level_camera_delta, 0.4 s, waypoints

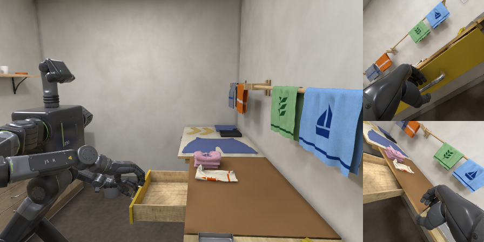R -194 389 786, 29 94 18, 80 -34 49, 37, tips 15 21 124, 21 73 125, 4 72 125, -13 73 122, -28 75 109. L -306 662 1233, 71 70 -4, -70 71 4, 31, tips 15 -24 124, 21 -70 126, 4 -70 125, -13 -71 122, -28 -73 109. Base. Camera 1390, 0 18 98, 100 1 0

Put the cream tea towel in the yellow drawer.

R514508496500499500501t500500500i500499500m500500500r500499500l500499500 L480460500500500500503t500502500i500498500m500499500r500499500l500500500 B500500500
